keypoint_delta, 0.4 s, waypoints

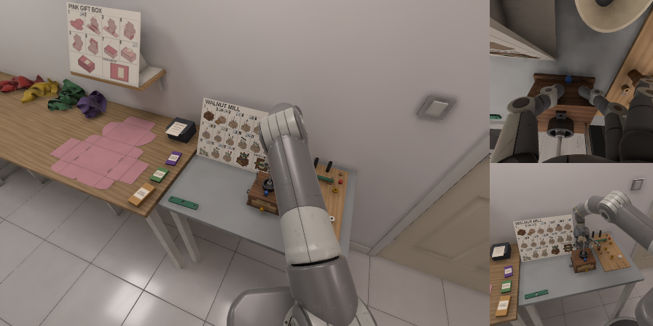R 153 826 674, -9 97 -25, 94 0 -35, 26, tips 0 -26 176, 30 121 161, 0 23 178, -30 124 157. Base. Camera 900, 0 74 67, 100 0 0

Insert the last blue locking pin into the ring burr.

R496516498496499503504499500t500500500i500504496m500500500r500500500 B500500500
